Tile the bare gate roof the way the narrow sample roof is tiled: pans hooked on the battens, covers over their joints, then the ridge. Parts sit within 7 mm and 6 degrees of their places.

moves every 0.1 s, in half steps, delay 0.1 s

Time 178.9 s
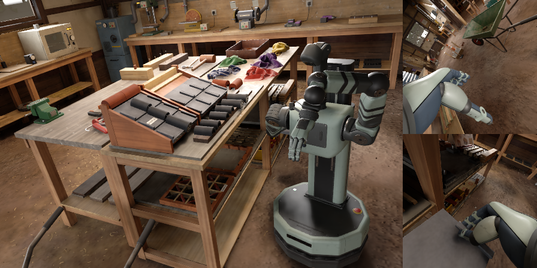C527 R619750743450586503538519590007t513524604i518543606m504543605r488540602e582726677 L564649483500600500566500575081t513510603i518411604m503411605r489410602e644610519

R502458500t505540478r503491495e502460502 L502462498e500462500
R500450500e502456504 L502454498e498458504
R500444500e500452506 L500446500e496456506
R502446500e500452504 L500450498e498456504
R502452500e502454502 L500454498e500456502
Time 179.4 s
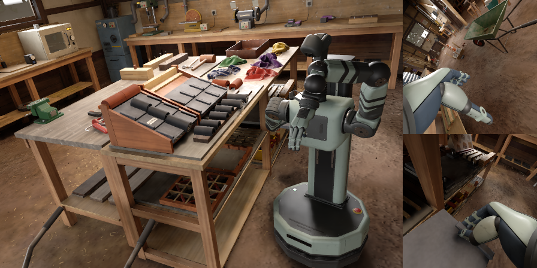C527 R619738743449586503538519590007t513524604i518543606m504543605r487539602e582715678 L564638483500600500566500575081t513510603i518411604m503411605r489410602e644600520

R500456498r504491496e502456502 L502458498e500458500
R500454498e502456502 L502458498e500458500
R502454498e502456502 L502460498e500458500
R502456500e502458500 L502460498e500458498
R502456500e502458500 L502460498e500458498
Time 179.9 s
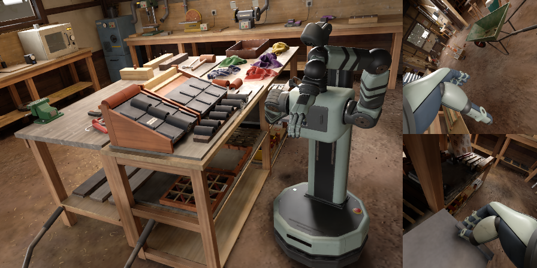C527 R619726743450586503538519590007t514523604i518543606m504543605r488539602e582703678 L564626483500600500566500575081t513510603i518411604m503411605r489410602e644589520

R500454498r504491495e502456502 L500458498e500458500
R500454498e502456502 L500458498e500458500
R500458500e502458500 L502460498e500458500
R502456498e502458502 L502458498e500458500
R502454498e502456502 L502458498e500458500
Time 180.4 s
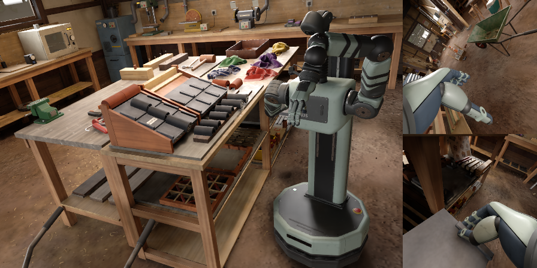C527 R619715743450586503538519590007t514523604i518543606m504543605r488539602e582692678 L564615483500600500566500575081t513510603i518411604m503411605r489410602e644577520

R502454500e502456502 L500460498e500458500
R502454500e502456502 L500458498e500458500
R500456498r504490494e502456502 L502458498e500458500
R500458498e502458500 L502460498e500460498
R502456498e502458502 L502458498e500458500
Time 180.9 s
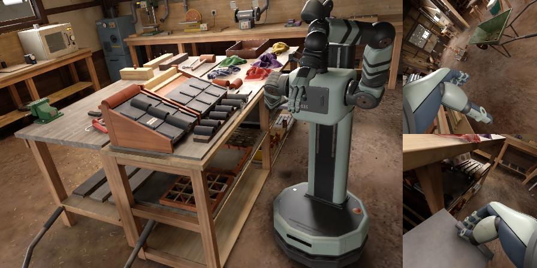C527 R619704743450586503538519590007t514523604i518543606m504543605r488539602e582681678 L564604483500600500566500575081t513510603i518411604m503411605r489410602e644566520

R502454498e502458500 L500458498e500458500
R502454500e502456502 L500458498e500458500
R500454500e502456502 L502458498e500458500
R502454498e502456502 L502458498e500458500
R502456498e502456500 L502460498e500458500
